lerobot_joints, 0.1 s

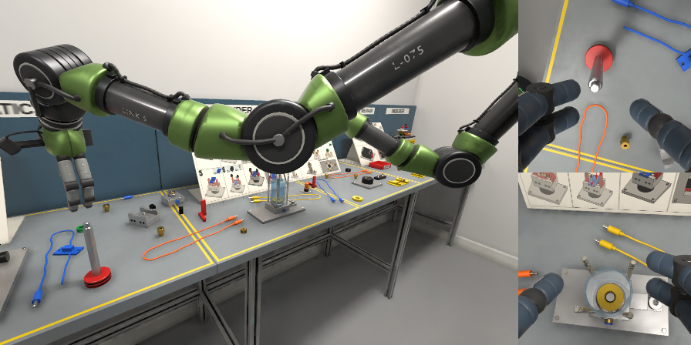R joints -38 21 97 22 -67 102, 603 181 194, 66 13 -74, 19 -98 -1, 63, tips 0 -40 145, 12 39 146, -12 39 147. L joints 51 48 62 23 -76 145, 549 743 198, 0 1 -100, 97 26 0, 38, tips 0 28 145, 12 -27 147, -12 -27 147. Torso joints 645. Base. Camera -2 681 388, 79 -54 -29, -55 -83 3
{"right_j1.pos": -37.8, "right_j2.pos": 21.0, "right_j3.pos": 97.3, "right_j4.pos": 22.0, "right_j5.pos": -66.6, "right_j6.pos": 102.4, "right_grip.pos": 50, "right_thumb_x.pos": 0.0, "right_thumb_y.pos": -40.5, "right_thumb_z.pos": 145.1, "right_index_x.pos": 11.5, "right_index_y.pos": 39.4, "right_index_z.pos": 146.5, "right_middle_x.pos": -11.5, "right_middle_y.pos": 39.5, "right_middle_z.pos": 146.7, "left_j1.pos": 51.4, "left_j2.pos": 47.9, "left_j3.pos": 61.8, "left_j4.pos": 22.7, "left_j5.pos": -76.4, "left_j6.pos": 144.9, "left_grip.pos": 30, "left_thumb_x.pos": 0.0, "left_thumb_y.pos": 28.1, "left_thumb_z.pos": 145.3, "left_index_x.pos": 11.5, "left_index_y.pos": -26.6, "left_index_z.pos": 146.7, "left_middle_x.pos": -11.5, "left_middle_y.pos": -26.6, "left_middle_z.pos": 146.7, "t1.pos": 645.5, "forward.pos": 0.0, "left.pos": 0.0, "turn_left.pos": 0.0}

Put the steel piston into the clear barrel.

{"right_j1.pos": -37.9, "right_j2.pos": 21.0, "right_j3.pos": 97.3, "right_j4.pos": 22.0, "right_j5.pos": -66.6, "right_j6.pos": 102.4, "right_grip.pos": 50, "right_thumb_x.pos": 0.0, "right_thumb_y.pos": -40.7, "right_thumb_z.pos": 145.1, "right_index_x.pos": 11.5, "right_index_y.pos": 39.8, "right_index_z.pos": 146.5, "right_middle_x.pos": -11.5, "right_middle_y.pos": 39.7, "right_middle_z.pos": 146.7, "left_j1.pos": 51.6, "left_j2.pos": 46.5, "left_j3.pos": 62.1, "left_j4.pos": 23.1, "left_j5.pos": -75.4, "left_j6.pos": 144.9, "left_grip.pos": 30, "left_thumb_x.pos": 0.0, "left_thumb_y.pos": 28.4, "left_thumb_z.pos": 145.4, "left_index_x.pos": 11.5, "left_index_y.pos": -27.0, "left_index_z.pos": 146.7, "left_middle_x.pos": -11.5, "left_middle_y.pos": -27.0, "left_middle_z.pos": 146.7, "t1.pos": 645.5, "forward.pos": 0.2, "left.pos": -0.2, "turn_left.pos": 0.0}
